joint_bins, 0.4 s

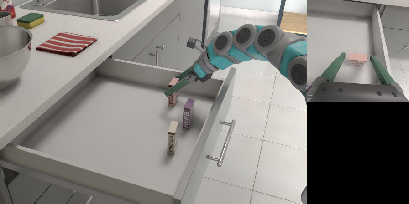R joints 0 0 -1 22 37 20 127, 576 170 837, 51 51 -69, 71 -70 0, 80. Torso joints 177. Camera -278 605 1403, 77 -33 -55, -40 -92 0

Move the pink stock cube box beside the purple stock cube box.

129 128 127 127 128 129 128 102 128
